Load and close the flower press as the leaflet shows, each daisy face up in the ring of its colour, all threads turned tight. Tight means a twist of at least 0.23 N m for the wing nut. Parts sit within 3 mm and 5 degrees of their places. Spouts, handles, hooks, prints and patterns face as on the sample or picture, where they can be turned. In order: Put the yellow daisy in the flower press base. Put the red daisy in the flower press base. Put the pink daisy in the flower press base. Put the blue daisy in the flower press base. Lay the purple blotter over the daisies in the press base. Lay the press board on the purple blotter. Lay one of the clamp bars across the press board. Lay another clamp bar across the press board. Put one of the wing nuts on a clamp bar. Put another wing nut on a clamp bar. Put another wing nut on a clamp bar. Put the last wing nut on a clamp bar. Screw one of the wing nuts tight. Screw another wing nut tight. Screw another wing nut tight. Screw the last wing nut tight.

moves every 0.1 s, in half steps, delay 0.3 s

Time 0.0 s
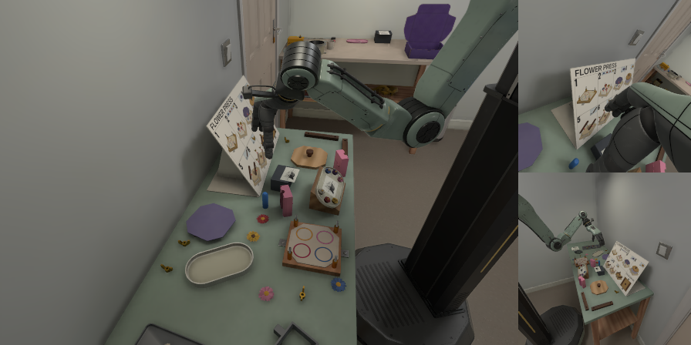C538 R499597418486599497478500598115t519487648i527625649m505626650r484626645e591583408

hold
Rm500498500
Ri497500500m500477498r500488501
Ri495500500m501448482r500451492
Ri493500499m502435455r502430465
Rm502453449r503439438
Rm502479463r504471444
Rm501495485
Rm501498492
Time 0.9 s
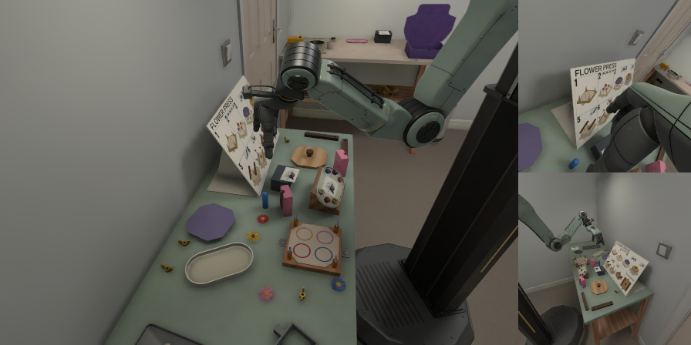C538 R499597418486599497478500598083t519487647i521622650m507558609r485554612e591583408

Ri500501500m500500495
R499516492500498500500t500503501i500497500m500500496r500500499
R498540482501496502500t500507501i500494500
R496562470499492504500t500510501i500491500
R496578461498490507500t500511500i500490500
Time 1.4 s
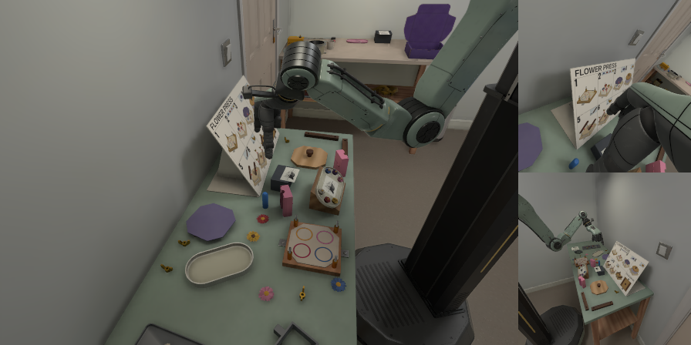C538 R499599417486599497477500597080t520487648i520620650m508553590r487548580e592583408

R497588457498488507500t500510500i500490500
R497590457499486509500t500510500i500489498
R497590457499484509500t500510500i500489492
R497592457496484508500t500510496i501490487
R495590458496486508500t500511488i501491483
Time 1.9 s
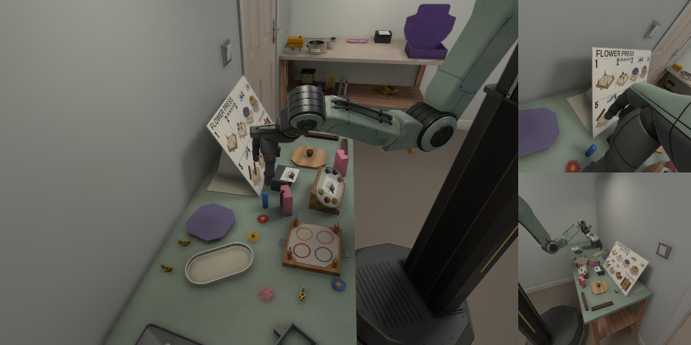C538 R498620407481598495468499595056t520503649i520604650m508552590r487548580e601586408

R495590458496488508500t501510484i500497492
R495584459498488507500t502508484i501497493
R498578463498490507500t501505490
R498554475497494505500t500503499i501497499
R501522489t500506500i501494498m500500497r500500497
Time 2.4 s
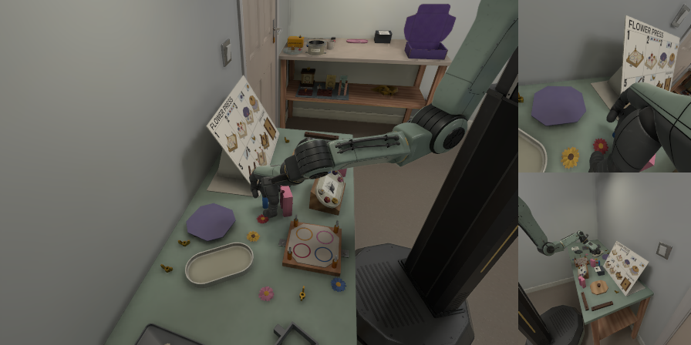C538 R496644395477597490456498590032t521520633i521591633m508552590r487548580e606588408

R499502498t500500502i500499500m500500499r499500500
Rt501500498i500502500m500500501r500500501
Rm500500502
R498500501500498500500t500499498
R497498499
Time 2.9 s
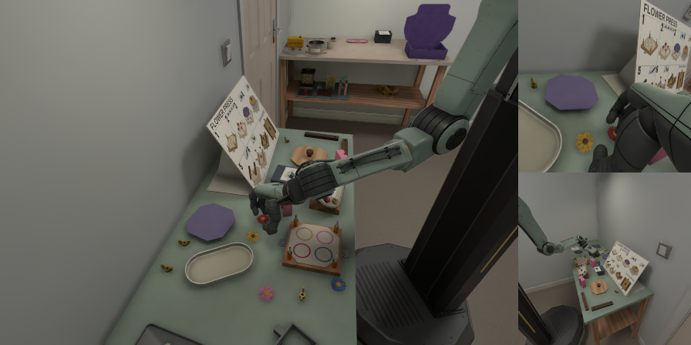C538 R496651392475596489454498589027t522524631i522588630m508552589r486548579e607588407

hold
hold
R497504499
R487524494
R475544489
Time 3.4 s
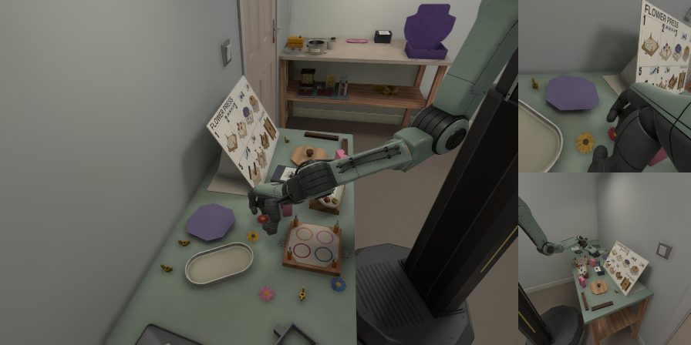C538 R496651392475596488453498588029t522523629i522590631m508553590r487548580e607588407

R474550490
R480548492
R490538495
R497526497
R500512500
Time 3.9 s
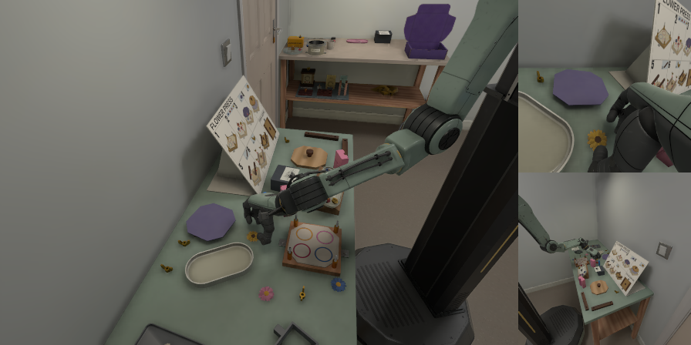C538 R490662390475596489453498588029t522523629i522590631m508553590r487548580e599585404

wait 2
Rt500501500i500499500
Rt500504500i500496500
hold
Rt500505500i500495500
Rt500504500i500495500
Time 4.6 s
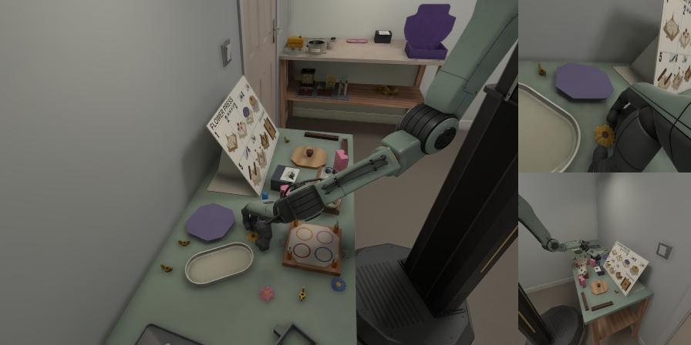C538 R490665389475596488453498588028t522524629i522589631m508553590r487548580e597585403

Ri500495500
Rt500502500i500495500
Rt501502500i501495500
Rt500499500i500499499
R500502500t500500499i500498499m500500497r500500497
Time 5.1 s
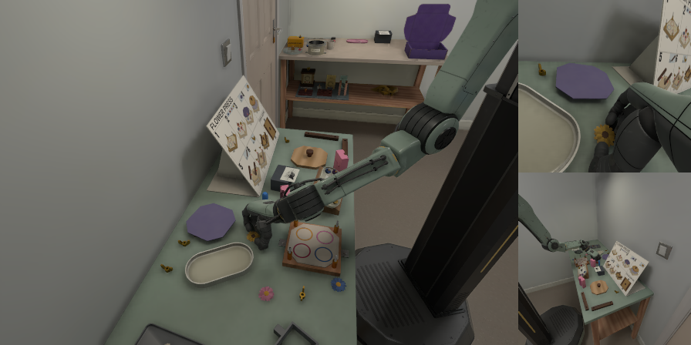C538 R490665389475596488453498588018t522530629i523581631m508552590r487548580e597585403

Ri500499499m500499496r500500496
Rt500503499i500497499
Rm500500496r500500497
Rr500501497
Rm500501497
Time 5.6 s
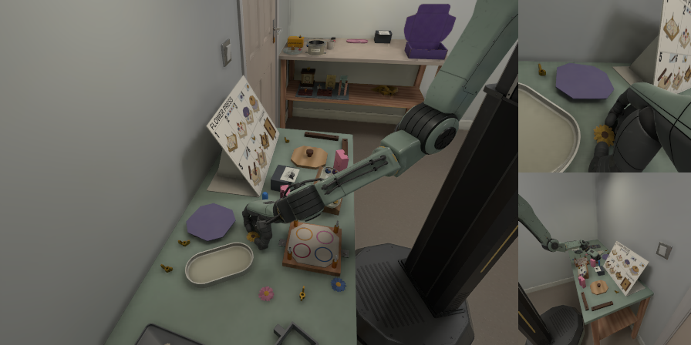C538 R490665389475596488453498588017t522529628i523580630m508552586r487548577e597585403

R500498500
R500480500
R499456498
R504432499500502500500
R513418500500506500500
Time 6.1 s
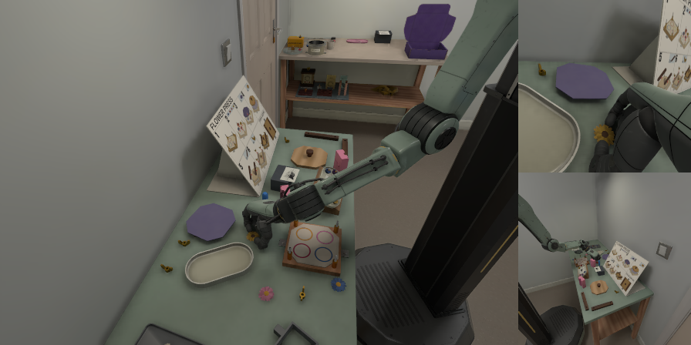C538 R490663389475596488453498588016t522531628i523580630m508553583r487549574e598585403

R535420497498518501500
R559432494499528503500
R579456491501534502500
R589478490500538500500
R591492489500538500500
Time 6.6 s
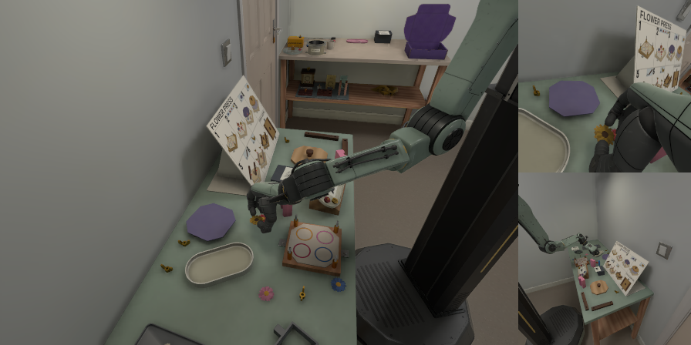C538 R497643389472596491464499593016t522531628i523579630m508553583r487549574e605587405

R591502489501538497500
R594508491501538496500
R594514491501536496500
R579522491501530496500
R559526494501522496500t500501500i500498500
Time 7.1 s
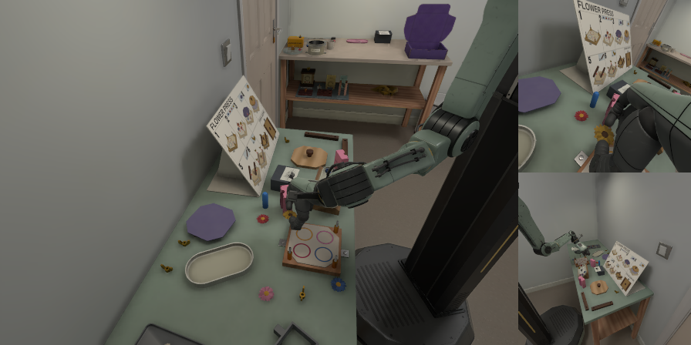C538 R522641387470595501499499600015t522531628i523579630m508553583r487549574e613589405

R533518498
R511508501
Rt500502499i501497499
hold
R496502499
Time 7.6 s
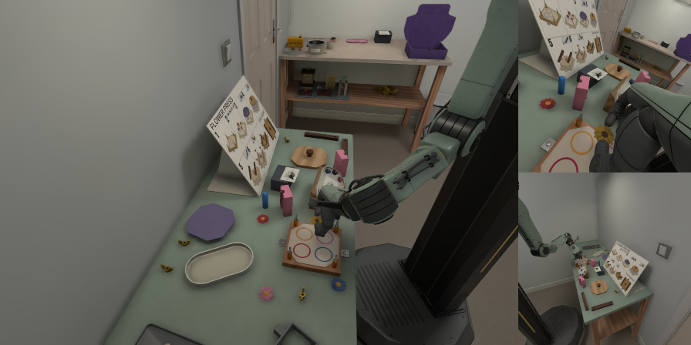C538 R535645385473596506515498599015t522532629i523578631m508553583r487549574e617590406

R482514504
R466528507
R465538507
R472538505
R489536504
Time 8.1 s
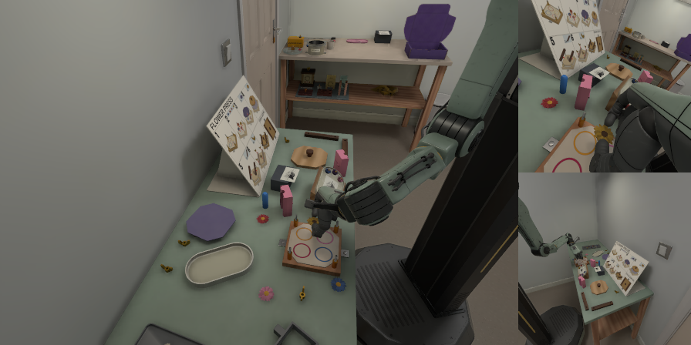C538 R531649386473596506515498599014t523532628i524578631m508553583r487549574e614589404

R498532501
R500528500
R500520500
R500512500
hold
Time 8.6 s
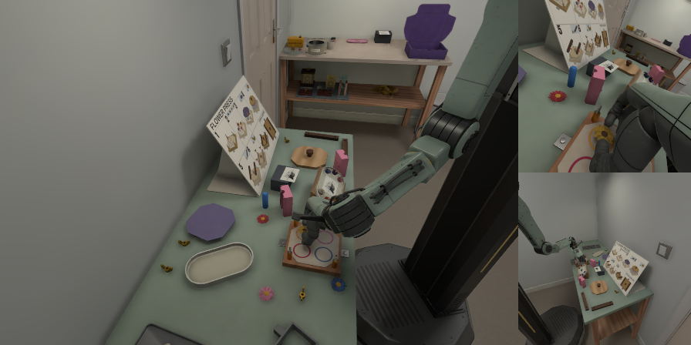C538 R528658387473596506515498599014t523533628i524578631m508553583r487549574e610588402

hold
hold
Ri500499500
Rt499500500i500501500
Rt500499500
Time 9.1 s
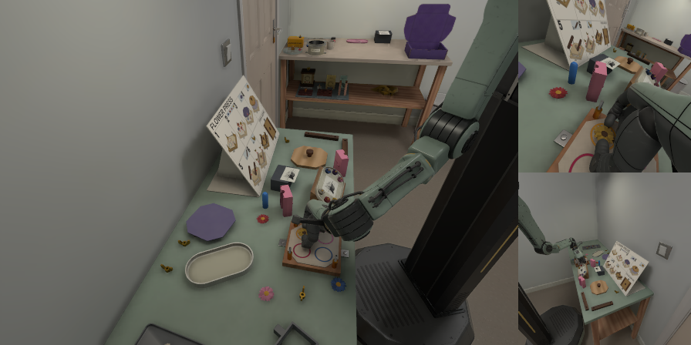C538 R528660387473596506515498599013t523533628i524578630m508553583r487549574e610588402

Ri500501500
Rt500497500i499503500m500500501r500500501
Rt500494500i499507500m500500504r500499503
Ri499507500m500500505r500499505
Rm500500505
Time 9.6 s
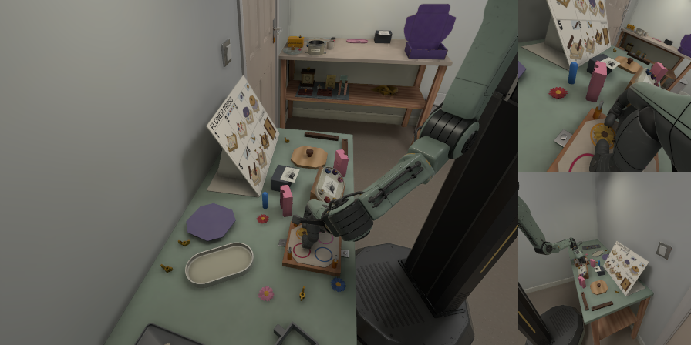C538 R528660387473596506515498599015t522531628i524579630m508553583r487549574e610588402

Rt500499501r500500503
Rm500500502
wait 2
R500476500
R500450500
R496440501499496498500
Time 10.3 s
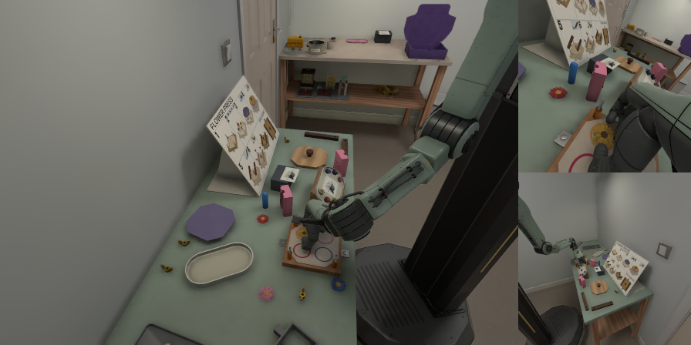C538 R528660387473596506515498599024t522526629i523586630m508553589r487548579e610588402

R493442504501488496500
R486452509499478492500
R481464512501470489500
R476474516501466489500
R474482517501464489500
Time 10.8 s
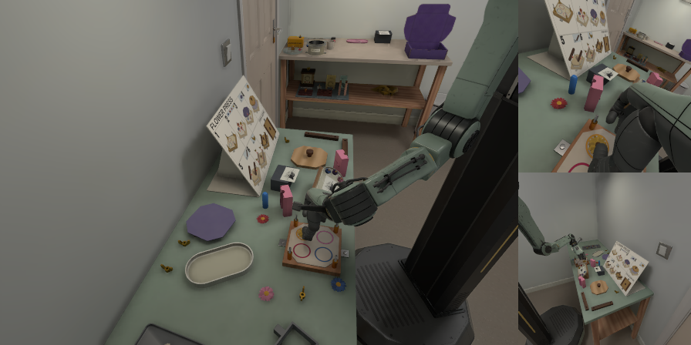C538 R527647387475597504508498600024t522526629i523586630m508553589r487548579e613589405

R472488517503466489500
R472492517505466488500
R471494516505464488500
R473498515505464488500
R474500517505466490500
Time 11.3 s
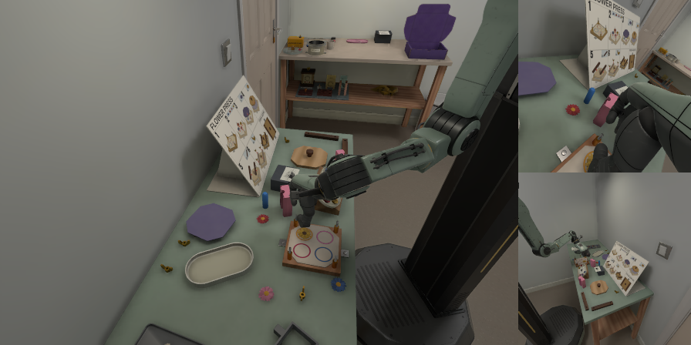C538 R520641392486599498476498597024t522526629i523586630m508553589r487548579e613589408

R474500517506466492500
R473502515506464492500
R473504515508464491500
R473504515508466491500
R473506513508466491500
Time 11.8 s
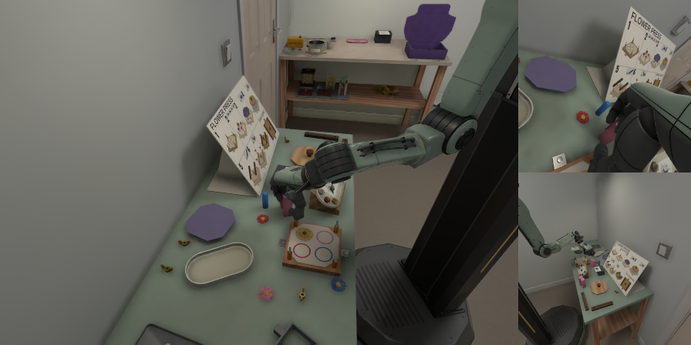C538 R513641396498600501445498583024t522526629i523586630m508553589r487548579e613589409

R473508513510464492500
R473510515511464494500
R475514514511466494500
R475516512509466495500
R475520512509466495500
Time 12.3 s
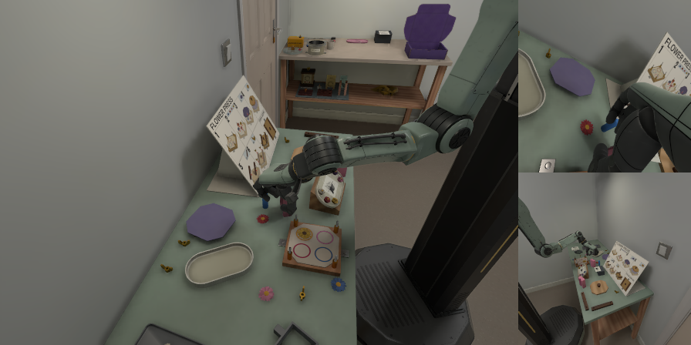C538 R506643401505599510420498560024t522526629i523586630m508553589r487548579e611589410

R475522514511466496500
R480520511510472497500
R486516509506480500500
R491510505504488501500
hold
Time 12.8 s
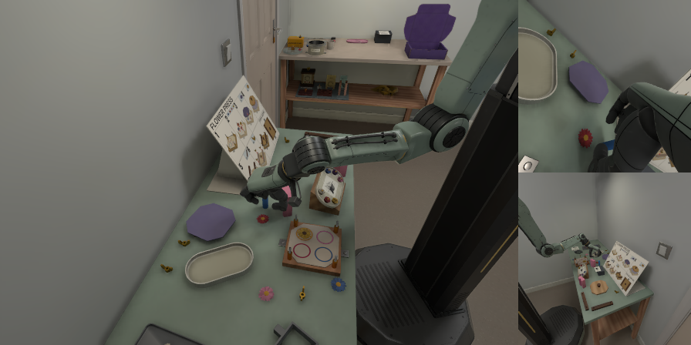C538 R499648405506598521405499531024t522526629i523586630m508553589r487548579e608589411

hold
hold
R501526504t499497500i499503500
R500554506
R500560506498500501500t500498500
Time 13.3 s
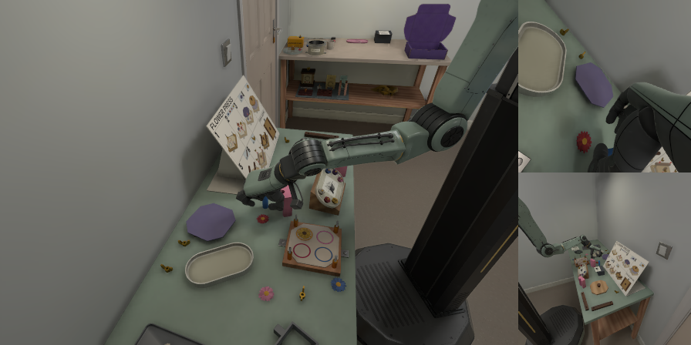C538 R497649406504597524403498524024t522526629i523586630m508553589r487548579e608589411

R499550504t500499500
R501538504
R501526502
R501514502
hold
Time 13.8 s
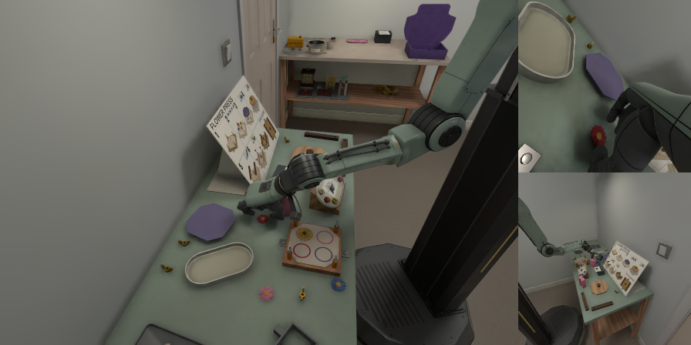C538 R497663407504597524403499524028t522523629i522589631m508553589r487548579e607588411

hold
Rt500501500i500498500
Rt501504500i501495500
hold
Rt500505500i500495500
Rt500504500i500495501
hold
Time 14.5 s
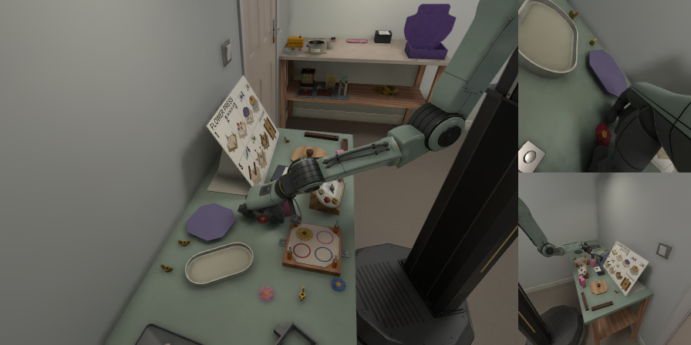C538 R497665407504597523403498524025t522525629i522586630m508553589r487548579e607588411

Rt500503500i501495500
Rt500499500i500498500
Rt500500499i500498499m500500499r500500499
Rm500500496r500500497
Rt500502499i500497499r500500496
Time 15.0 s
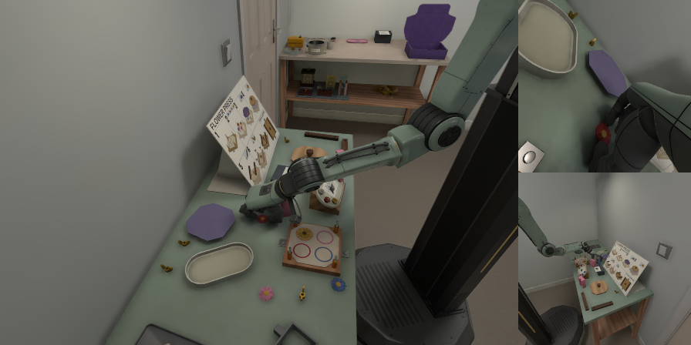C538 R497664407504597523403498524018t522529629i523581631m508553589r487548579e607588411

Rm500500496
Rm500500497r500501497
hold
Rm500500498
R500498500
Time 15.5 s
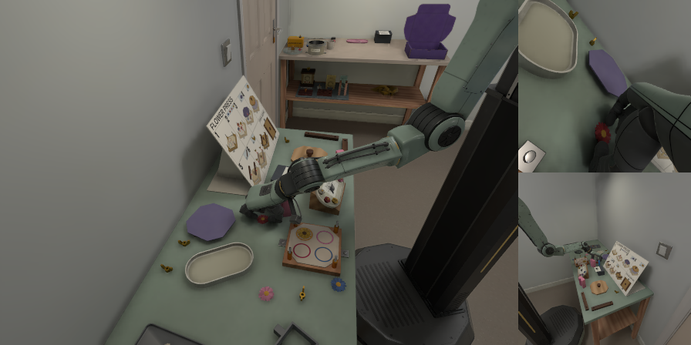C538 R497665407504597523403498524017t522530629i523580630m508553585r487548575e607588411

R500484500
R501464496
R504446480
R512438460
R521450436t500502500i500497500r500500499
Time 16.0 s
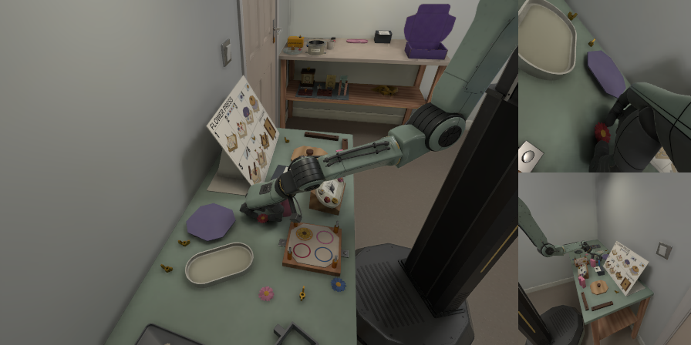C538 R497661407504597523403498524016t522530628i523579630m508553582r487549574e608588412

R532470422
R549480423
R564482433501498497500t500502499
R577482452t500502499i500497499
R582484469
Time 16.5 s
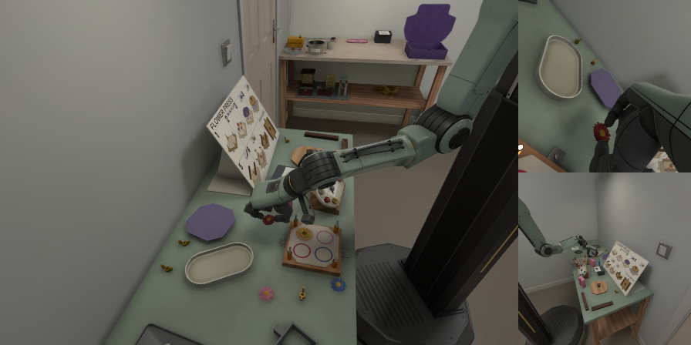C538 R505649390503597524403498524014t522532629i523578631m508553582r487549573e612589409

R574488482
R557492488
R530496495
hold
hold
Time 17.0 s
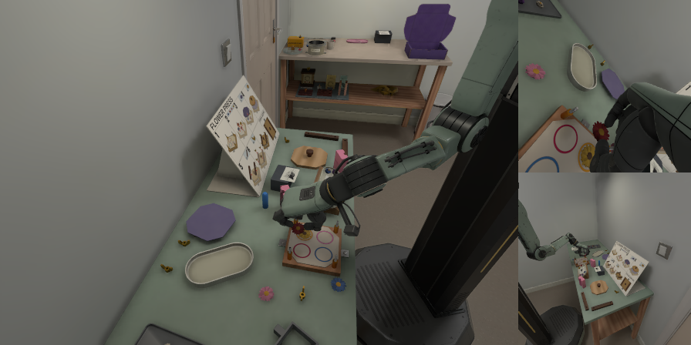C538 R524645382504597524403498523013t522532629i523578631m508553582r487549573e624591413

hold
hold
R499514484
R496528468
R494536468i501496499
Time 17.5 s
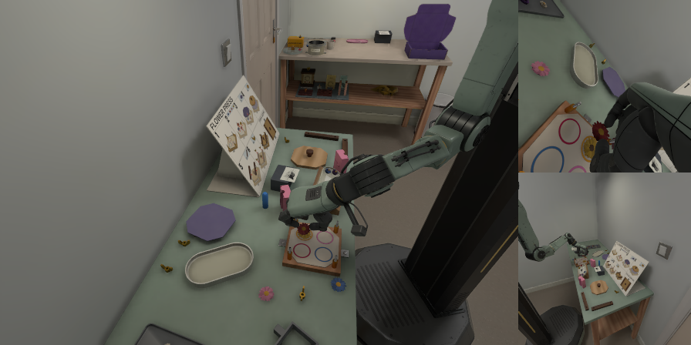C538 R525645382504597524403499523013t522533629i523577631m508553582r487549573e625591413

R495536477
R498536488
R501532496
R500528500
R500522500
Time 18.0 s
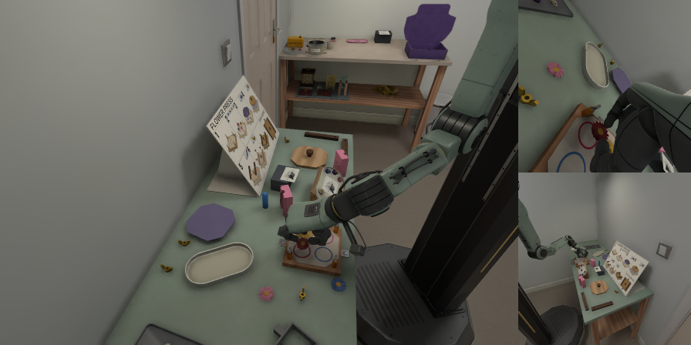C538 R524654375505597525403499523012t522533628i524576631m508553582r487549573e621590410

R500512500
hold
hold
Rt500501500i500499499
Ri500499500
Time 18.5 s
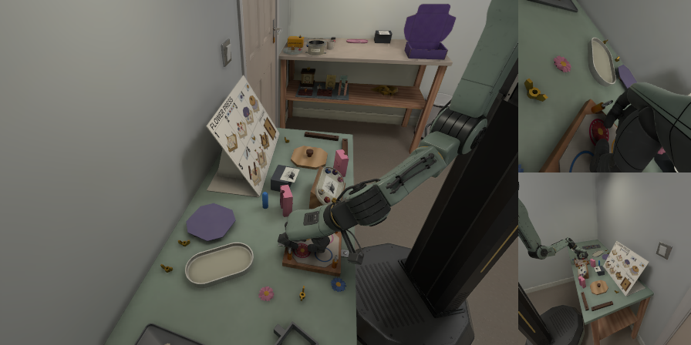C538 R524659375504597524403499523012t522533628i524575631m508553582r487549573e620590410

Rt500499500i500501500
hold
Rt500498500i500501500
Rt500498500i500502500
Rt500496500i500504500
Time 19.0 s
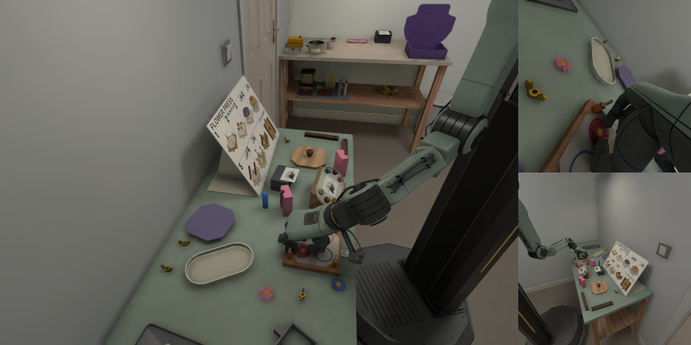C538 R524659375504597524403499523013t522532629i524576631m508553582r487549573e620590410

Rt500492500i499509500m500500502r500500502
Rt500490501i499509500m500500505r500499504
Rt500492500m500500506r500499505
Rt499496499r500499504
Rr500500503
